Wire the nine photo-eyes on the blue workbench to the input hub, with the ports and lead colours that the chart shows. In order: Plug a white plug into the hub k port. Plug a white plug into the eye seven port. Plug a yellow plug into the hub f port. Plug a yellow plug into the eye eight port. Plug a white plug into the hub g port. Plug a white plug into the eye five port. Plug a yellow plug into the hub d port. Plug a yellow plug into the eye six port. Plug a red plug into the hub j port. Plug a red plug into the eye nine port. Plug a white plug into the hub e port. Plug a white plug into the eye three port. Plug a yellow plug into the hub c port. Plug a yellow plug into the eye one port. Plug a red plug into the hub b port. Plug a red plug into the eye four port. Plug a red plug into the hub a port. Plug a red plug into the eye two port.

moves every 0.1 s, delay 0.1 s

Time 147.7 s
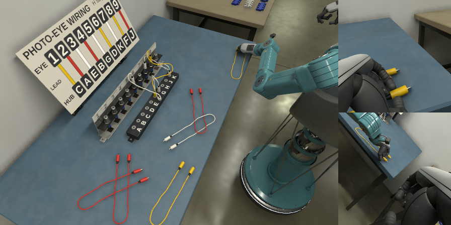C553 R706677526500600500403500525014t517526606i517567608m506544574e792626487 L615726530519582554594500466006t518469606i518440608m506457574e609687425

Lt500497500i500505500
Lt499500500i501505500
Lt500496498i501505497m500500499
Lt501487493i502511492m500500497
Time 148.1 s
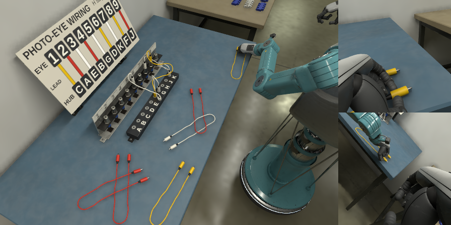C553 R706677526500600500403500525014t517526606i517567608m506544574e792626487 L615726530519582554594500466003t518468606i519444608m506457574e609687425

Lt502479488i503517487
Lt502482490i504515490m500500497
L499499500t501487493i502512492m500500497
L499495500t501492496i502508495m500500497
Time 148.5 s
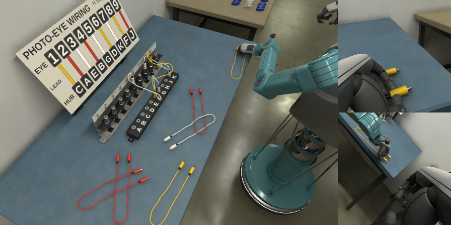C553 R706677526500600500403500525014t517526606i517567608m506544574e792626487 L615726530519582554594500466001t518466606i519443608m507457570e609687425

L499488500t501493496m500500497
L498478498499501500500m500500497e490497501
L493473494497502501500m500500497e485495500
L483472488495503502500m500500497e479495496
